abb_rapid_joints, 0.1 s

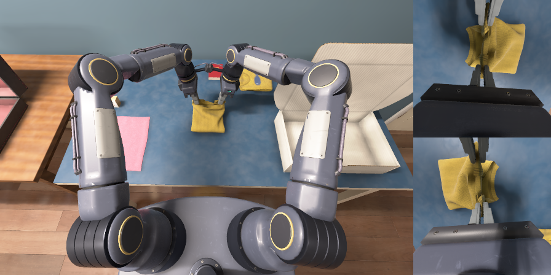R joints 7 67 34 61 -41 68 -59, 597 -62 82, -8 22 -97, 100 0 -8, 6. L joints 0 66 24 60 -31 66 -64, 598 43 82, -8 -22 -97, -100 2 8, 7. Torso joints 519. Base. Head 0 60. Camera 41 0 736, 49 0 -87, 0 -100 0
T_ROB_R: MoveAbsJ [7.0,67.3,34.4,61.5,-41.0,68.2,-59.2], vmax, fine, tool0;
T_ROB_R: g_MoveTo 6.2;
T_ROB_L: MoveAbsJ [0.5,66.3,24.0,59.9,-31.0,65.5,-63.6], vmax, fine, tool0;
T_ROB_L: g_MoveTo 7.2;
Set_torso [519.4];
Set_base [0.0,0.0,0.0];
Set_head [0.0,60.2];

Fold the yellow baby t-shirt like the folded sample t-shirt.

T_ROB_R: MoveAbsJ [6.9,69.9,34.3,58.5,-41.7,68.7,-60.0], vmax, fine, tool0;
T_ROB_R: g_MoveTo 7.6;
T_ROB_L: MoveAbsJ [0.4,69.1,23.8,56.6,-31.0,66.4,-64.8], vmax, fine, tool0;
T_ROB_L: g_MoveTo 7.5;
Set_base [-0.1,0.0,0.0];
